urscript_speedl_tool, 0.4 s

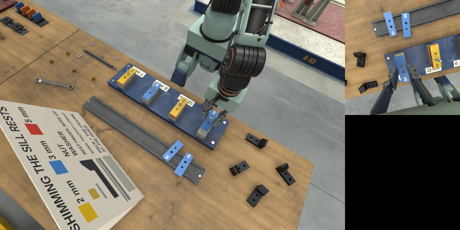R 180 573 296, 0 100 0, -84 0 55, 29. Base. Camera 689, 7 88 47, 100 -8 0

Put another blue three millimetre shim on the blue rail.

speedl(in_tool([-0.002, -0.002, 0.004, 0.00, 0.00, 0.00]), a=5)
rq_move(210)
set_base([0.000, 0.000, 0.000])
